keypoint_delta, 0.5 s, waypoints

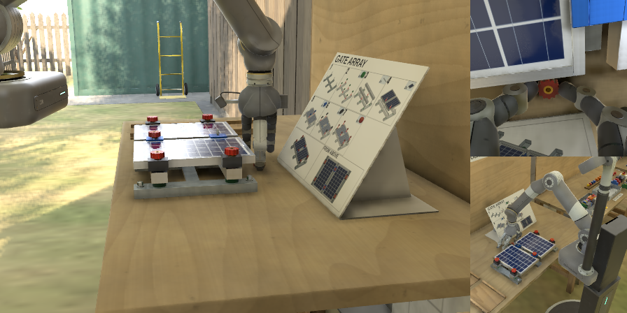R 56 324 1257, 0 100 0, 2 0 100, 24, tips 0 -25 175, 30 108 170, 0 22 177, -30 107 170. Base. Camera 348, 0 25 97, 100 1 0

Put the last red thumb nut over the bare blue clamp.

R495441503503499512497500482t500503499i500495503m500495499r500493504 B500500500
